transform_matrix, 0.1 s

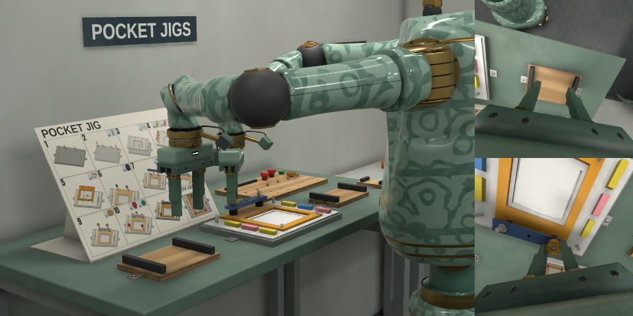R 505 -52 68, 0 -1 -100, -21 98 -1, 27. L 487 264 126, 0 0 -100, 35 94 0, 50. Base. Camera -40 1518 479, 31 -93 -19, -95 -32 -2
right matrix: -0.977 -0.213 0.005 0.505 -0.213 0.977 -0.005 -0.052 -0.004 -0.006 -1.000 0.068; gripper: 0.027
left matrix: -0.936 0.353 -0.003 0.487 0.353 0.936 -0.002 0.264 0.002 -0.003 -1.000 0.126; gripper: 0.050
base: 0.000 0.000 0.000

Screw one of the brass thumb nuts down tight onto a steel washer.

right matrix: -0.953 0.304 0.001 0.504 0.304 0.953 -0.007 -0.053 -0.003 -0.006 -1.000 0.068; gripper: 0.000
left matrix: -0.936 0.353 -0.002 0.487 0.353 0.936 -0.002 0.264 0.001 -0.002 -1.000 0.126
